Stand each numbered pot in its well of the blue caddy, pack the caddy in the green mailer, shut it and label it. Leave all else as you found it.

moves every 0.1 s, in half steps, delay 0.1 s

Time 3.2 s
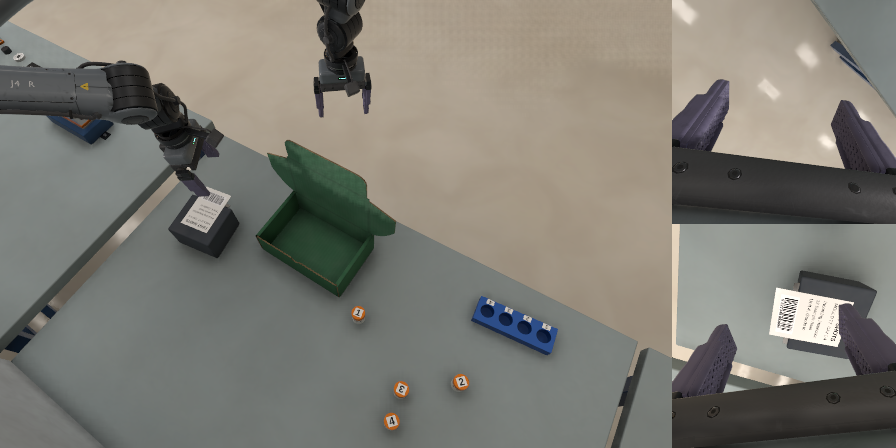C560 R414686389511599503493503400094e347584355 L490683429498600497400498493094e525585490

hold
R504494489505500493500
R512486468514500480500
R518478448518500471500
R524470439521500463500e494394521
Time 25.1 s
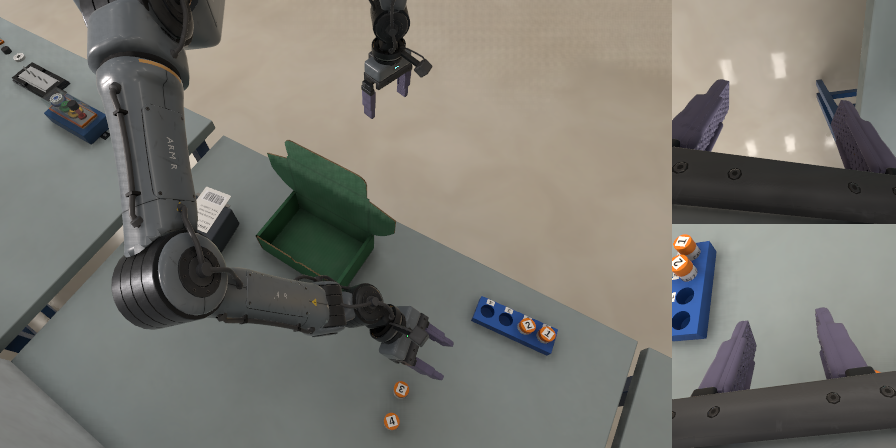C560 R534711290572562468460500408056e447605294 L516683433500600496423498436094e508585503

R410504461500506500500
R411504463500506500500
R440502474
R477502492
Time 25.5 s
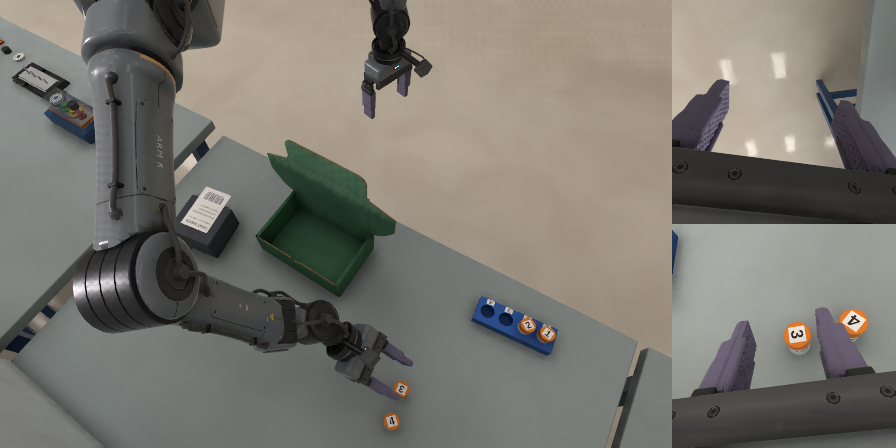C560 R514712282570562465456500410056e441598291 L515683433500600496423498436094e508585503

hold
hold
R514518492
R527536487
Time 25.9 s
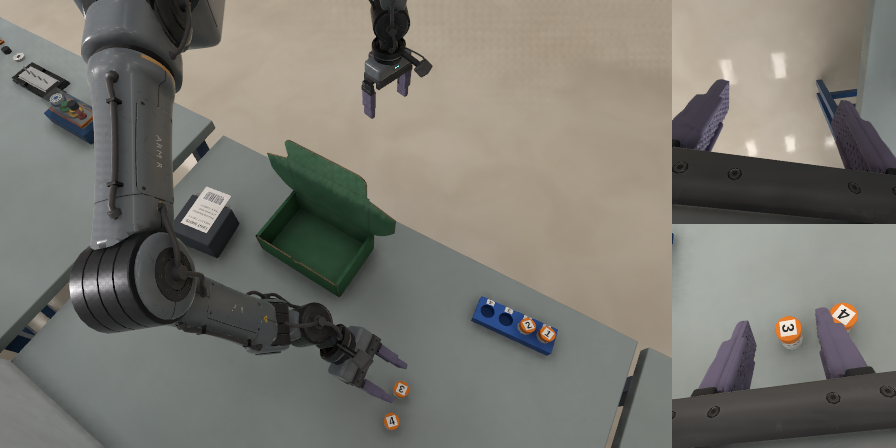C560 R513712281571562465456500410056e440598291 L516683433500600496423498436094e508585503

R527538489
R518534491
R509530494
R502524498
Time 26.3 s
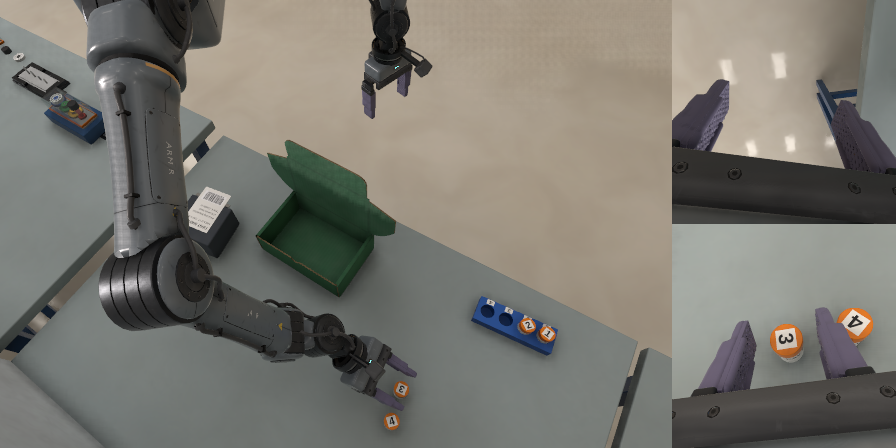C560 R518721279571562465456500410056e442606294 L516683433500600496423498436094e508585503

R500514502
hold
hold
hold
R500500500500500500471
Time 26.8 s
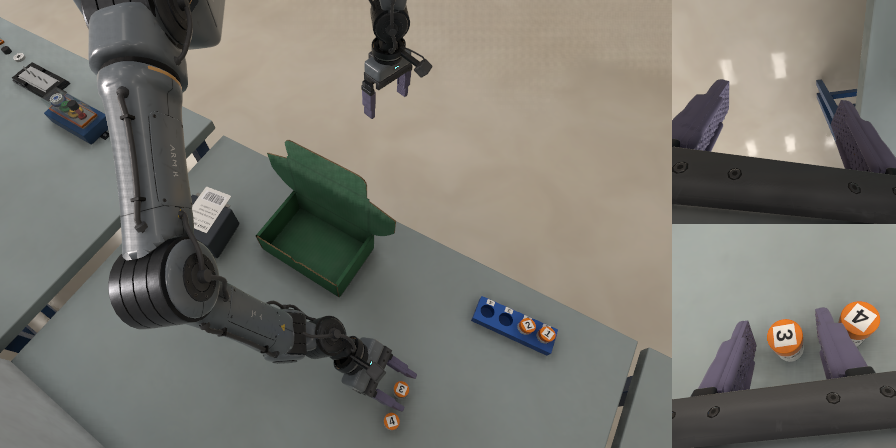C560 R519723279571562465456500410056e443609295 L516683433500600496423498436094e508585503

hold
hold
hold
hold
hold
